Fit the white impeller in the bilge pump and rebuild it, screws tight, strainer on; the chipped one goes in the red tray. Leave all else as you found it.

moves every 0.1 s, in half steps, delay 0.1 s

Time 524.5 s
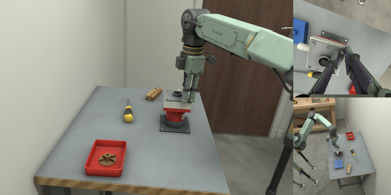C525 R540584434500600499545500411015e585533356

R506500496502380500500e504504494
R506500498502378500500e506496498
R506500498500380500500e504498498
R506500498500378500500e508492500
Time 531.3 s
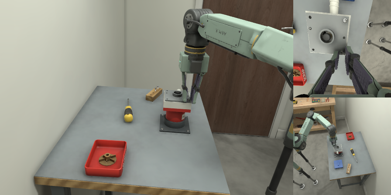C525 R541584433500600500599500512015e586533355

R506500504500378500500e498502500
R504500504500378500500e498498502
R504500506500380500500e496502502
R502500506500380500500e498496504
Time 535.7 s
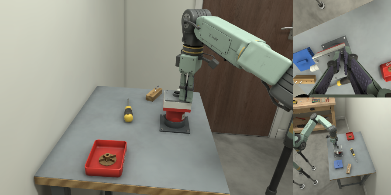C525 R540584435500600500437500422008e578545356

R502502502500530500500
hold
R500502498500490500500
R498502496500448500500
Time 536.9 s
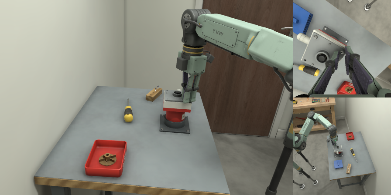C525 R540584433500600500555500416015e584534356

R506500496500378500500e502508494
R506500498502378500500e506500496
R506500500500378500500e504498498
R506500502500378500500e506492500
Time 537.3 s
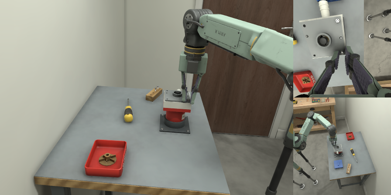C525 R541584433500600500600500501015e586533355

R506500502500378500500e502496500
R506500502500378500500e498504500
R504500506500376502500e500496502
R502500506500382502500e500494504
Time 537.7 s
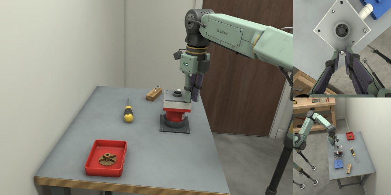C525 R542584433500600500569500572015e586533355

R502500506500378500500e496498504
R502498506500378500500e496498504
R500496506500376500500e492502504
R498496506500378500500e488512502
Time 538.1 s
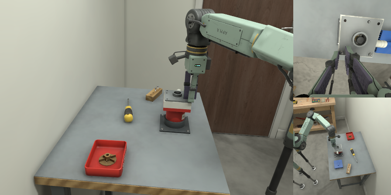C525 R543584434500600500488500599015e586532356

R496500506500378500500e492504504
R494502506500378500500e496496506
R494500504500376502500e494502504
R494502502500382502500e502492504
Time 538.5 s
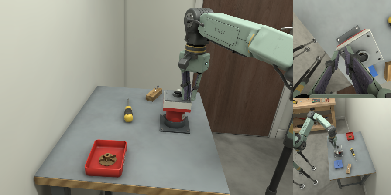C525 R542584436500600500409500542015e584533357

R494504500500388500493
R496502500500430500500
R498502500500474500500
R500502500
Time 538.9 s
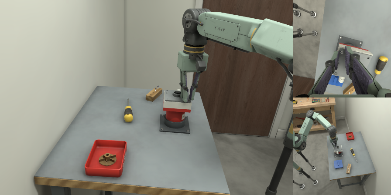C525 R541584436500600499402500480015e586528358

hold
hold
hold
R500500500500500500497
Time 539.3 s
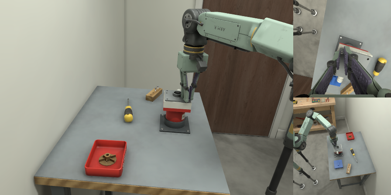C525 R541584436500600500402500479009e586528358

hold
hold
hold
hold
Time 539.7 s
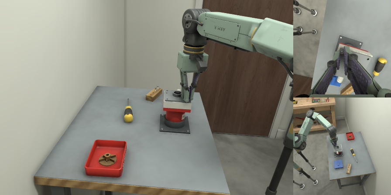C525 R541584436500600500402500478008e586528358

R504500500500550500500e486530492
R506500500500600500500
R506500498500620500500
R506500496500622500500
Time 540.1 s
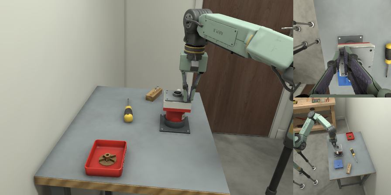C525 R542584436500600499406500535008e582536356

R504500496500622498500e484544492
R504500494500620498500e492526496
R502500494500622498500e502506496
R502500494500622500500e502506496
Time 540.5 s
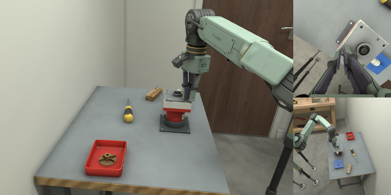C525 R543584435500600500459500591008e580542355

R500500494500620500500e506500494
R498500494500620500500e504502496
R496500494500622500500e502502498
R496500496500620498500e502498498
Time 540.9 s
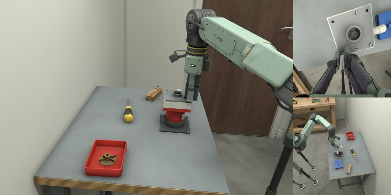C525 R543584434500600500545500589008e581542354

R494500496500622498500e498504500
R494500498500622500500e500500500
R494502500500620500500e502492502
R494502500500622500500e500496502
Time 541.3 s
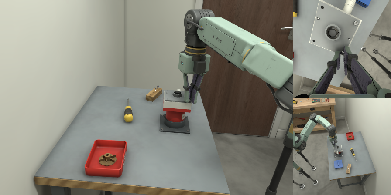C525 R541584433500600500600500509008e582542354

R494502502500622500500e500496502
R494502504500620500500e494504504
R496502506500620500500e496498504
R496502506500620498500e494498506
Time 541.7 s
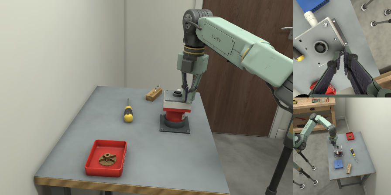C525 R540584433500600500577500436008e581542355

R498502506500622498500e494498506
R500502508500622500500e492506504
R500502508500624500500e494504504
R502502506500622500500e492510504
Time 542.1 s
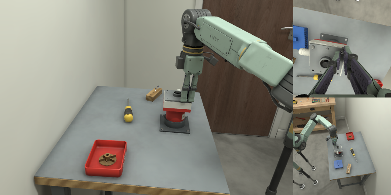C525 R540584434500600500487500401008e580542356

R504502506500622500500e494504504
R504502506500614500500
R504502504500572500500
R502502502500530498507
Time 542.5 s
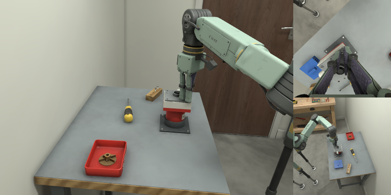C525 R540584436499600500423500436008e578545356

hold
R500500500500500500500
hold
hold
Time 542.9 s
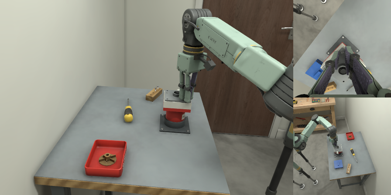C525 R540584436500600500421500439015e577546356

hold
R500480500500498500500
R496460508500492500500e500468514
R485460542500468500500
R473474580500442500500
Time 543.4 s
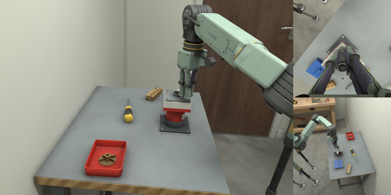C525 R540579437500600500424500434015e576540360

R463490605498424500500
R460500615500416502500
R460506619500412502500e441480603
R458514617500410502500e441500605
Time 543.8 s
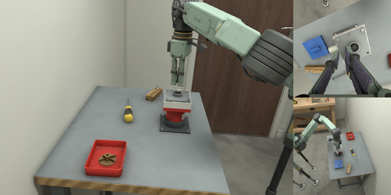C525 R533577456500600499463499407015e568531375

R458532613502410502500e443522599
R463546607502410502500e453524593
R465560604502410502500
R465568600500412502500
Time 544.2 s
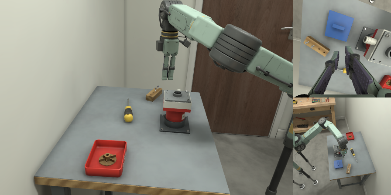C525 R524584483501600499537499407015e554534403

R469564590500420502500
R473558582502428502500
R477546564502444504500
R485532540502462502500
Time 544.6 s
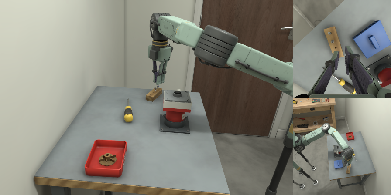C525 R517597502501600499581499441015e550538420

R492516520502480502500
R496506506
hold
R500500500500500500500
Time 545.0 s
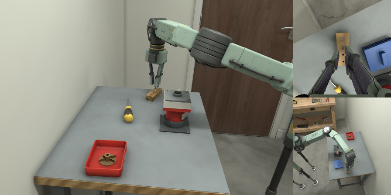C525 R516600506500600500588500452015e550539422

hold
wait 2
R502514500
R504526500502502500500
R504528500
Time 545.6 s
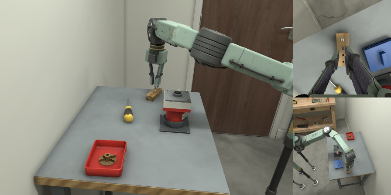C525 R516602506500600500588500452015e549541422

R502522498
hold
R500504500
hold
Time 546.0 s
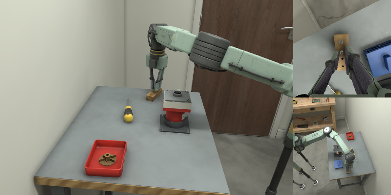C525 R516606506500600500587500451015e549542421

R500500500500500500493
hold
hold
hold
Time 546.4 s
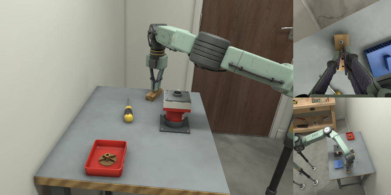C525 R516606506500600500587500451009e549542421

R500500500500500500497
hold
hold
hold
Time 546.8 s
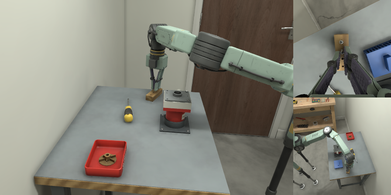C525 R516606506500600500587500451008e549542421

R500480500
R500456500
R500436498500496500500
R502426492498486500500
